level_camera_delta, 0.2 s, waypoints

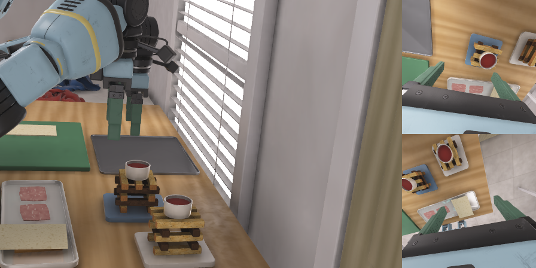R -124 312 1089, 0 100 0, 15 0 -99, 110. L -117 400 1415, 1 100 0, 19 0 -98, 110. Base. Camera 589, 3 28 96, 100 -10 0

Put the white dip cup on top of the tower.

R500500501500499500500 L468478586501500501500 B500500500
